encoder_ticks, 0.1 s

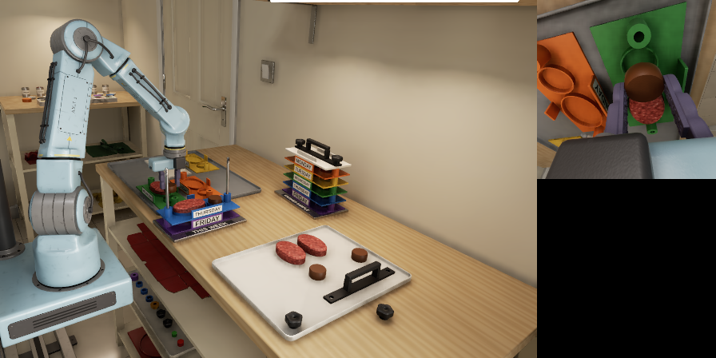R joints -62 20 -52 127 11 50 71, 406 119 64, -1 0 -100, -100 0 1, 37. Torso joints 468. Base. Camera -85 -985 546, 57 74 -36, 80 -60 6
1340,2280,1455,3497,2171,2615,2853,37,468,0,0,2048

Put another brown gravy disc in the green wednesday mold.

1344,2301,1452,3503,2208,2601,2824,29,468,0,0,2048
